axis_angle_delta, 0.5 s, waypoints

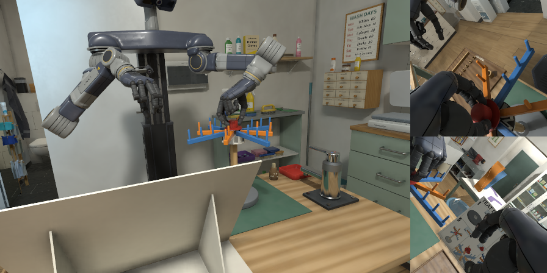R 464 -93 321, 31 9 -95, 85 41 32, 37, tips 15 21 124, 24 72 125, 7 72 125, -10 40 66, -21 39 59. L 504 157 269, 0 0 -100, 33 94 0, 22, tips 16 -28 124, 24 -64 125, 6 -66 125, -10 -42 56, -22 -42 51. Base. Camera 1178 -179 402, -92 32 -23, 34 94 -5

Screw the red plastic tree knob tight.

right position: 0.0 -0.1 0.0; rotation: 0.86 0.48 0.18 0.1; gripper: 3.7; thumb: 0.0 0.1 0.0; index: 0.0 0.0 0.0; middle: 0.0 0.0 0.0; ring: 0.0 0.0 0.0; little: 0.0 0.0 0.0
left position: 0.1 -0.1 0.1; rotation: 0.00 0.01 -1.00 44.7; gripper: 0.7; thumb: -0.2 -1.6 -0.4; index: -0.1 0.8 -0.2; middle: 0.1 0.7 -0.2; ring: 0.0 -0.1 -0.1; little: 0.0 0.0 0.0
base: 0.0 0.0 0.0
